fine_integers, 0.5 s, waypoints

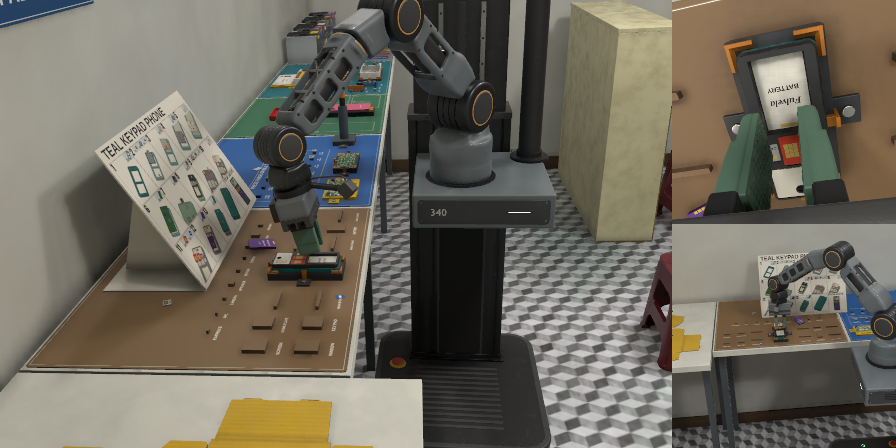R 467 -276 57, 0 20 -98, 100 2 0, 20. Base. Camera 1521 -44 580, -90 -16 -41, -14 99 -6
46734,-27605,5713,-20907,-21364,-2175,2032,0,0,0

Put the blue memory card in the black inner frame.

54262,-20661,5103,-18973,-24763,-369,32,-9,0,-1
